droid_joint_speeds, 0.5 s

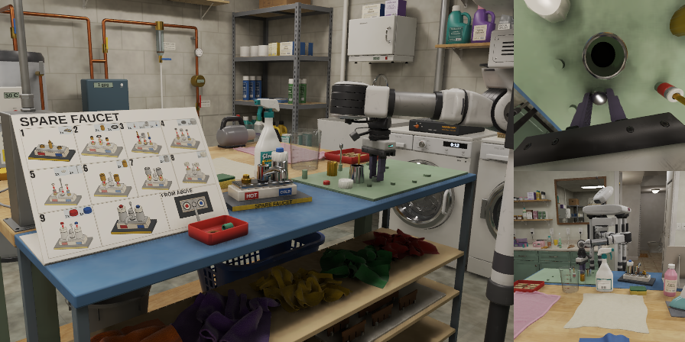R joints -55 93 95 121 90 85 32, 652 -38 887, -1 0 -100, 99 -15 -1, 27. Torso joints 650. Base. Camera -339 1082 1208, 82 -54 -21, -55 -84 1

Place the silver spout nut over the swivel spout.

[-0.14, 0.16, -0.23, -0.01, -0.25, 0.11, -0.38, 1.00, 0.000, 0.000, 0.000, 0.000]
